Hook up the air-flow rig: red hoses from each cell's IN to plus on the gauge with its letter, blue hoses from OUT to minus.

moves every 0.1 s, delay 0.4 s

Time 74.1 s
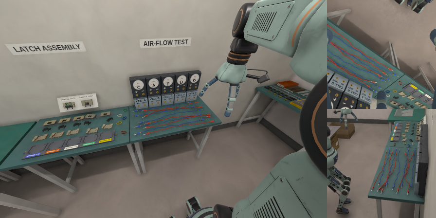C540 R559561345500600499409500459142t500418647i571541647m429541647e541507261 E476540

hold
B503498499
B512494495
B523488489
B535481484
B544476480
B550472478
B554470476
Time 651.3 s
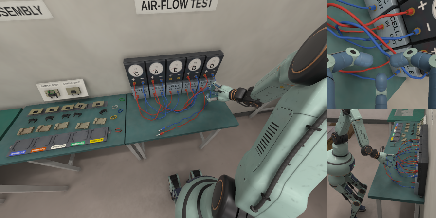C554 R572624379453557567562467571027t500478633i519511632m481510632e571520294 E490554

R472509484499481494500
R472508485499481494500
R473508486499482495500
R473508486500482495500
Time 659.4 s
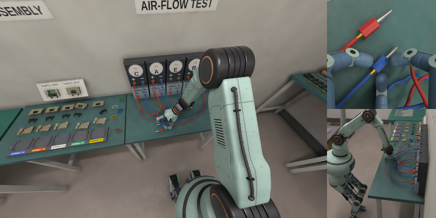C554 R496668347440578485441469574028t500478632i518511633m480511632e540541319 E490554

R510487493
R506491496
hold
hold
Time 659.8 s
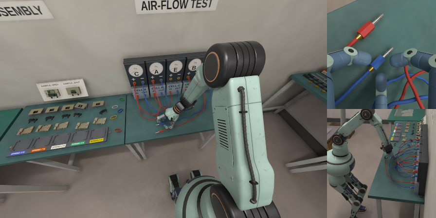C554 R498662345439578485441468574029t500476634i518511633m480511633e541536315 E490554

hold
R496499499498498495500t500489501i511506502m490506502
R493497498496496490500t500486507i518510513m482511513
R490497498495495486500t500479514
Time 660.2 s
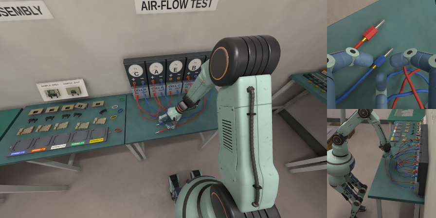C554 R500658343439578485441468574027t500478633i518511633m481510633e543533312 E490554

R491498498496495484500t500485512i513507510m487508510
R491499498498495482500
R492500498499496481500m498501501
R493503499501497482500
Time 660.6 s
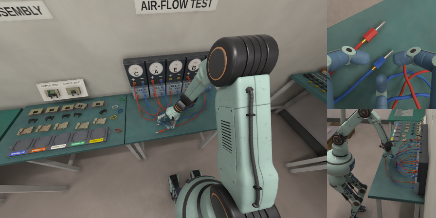C554 R499658343446582481437475573044t500470635i526515636m474515636e540532311 E490554

R495506499502498482500t500500499
R497508499502499485500
R498510499502500488500
R499511500501500493500
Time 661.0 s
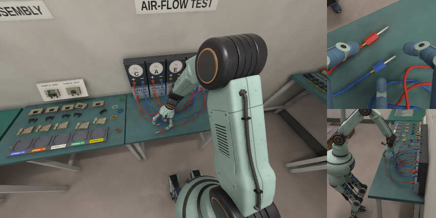C554 R497658341470592474428496569073t500456647i538522646m462522646e533531308 E490554

R500511499499500497500
R501507495
R502502491
R503500488
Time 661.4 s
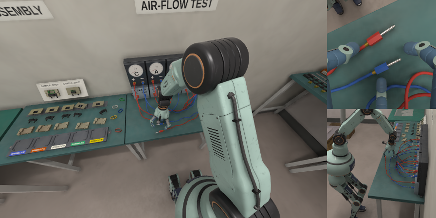C554 R496661341492597476427511568073t500456647i539522646m462522646e525533308 E490554

R503500488
R503500488
R503500488
R503500489
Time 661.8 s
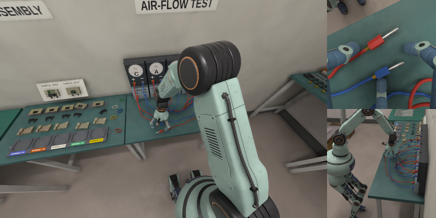C554 R496664339495597476428513568073t500456646i539522646m461523646e524534308 E490554

R503499490
R502492494501500502500
R501485499501500504500t500504495i494497493m506496493
R501484501500501509500t500510491i489494486m511493486
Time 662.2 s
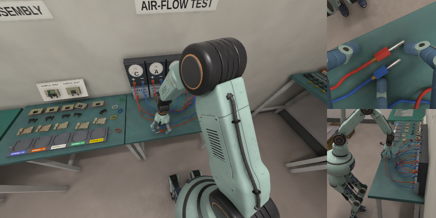C554 R497664334495597476428513568073t500456646i539522646m461522646e525532306 E490554

R502488502498501514500t500512487i489494487m511494487
R503491503497501516500t500512490i491495492m509495492
R504493503498501517500i491495497m509495497
R506497502499502517500t500504498i495497499m505497499
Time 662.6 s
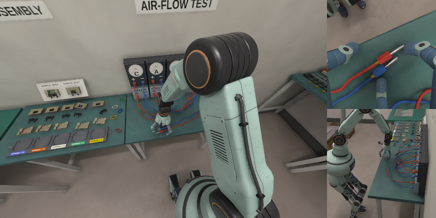C554 R498661331492597477427510568070t500457646i537521645m463522645e527528303 E490554

R507500503500503517500t500503500i496497500m505497500
R507503504502504515500t500505500i497498500m503498500
R508505503503505514500t500504500i499500500m501500500
R508507502504505512500t500500498i494497498m505497498
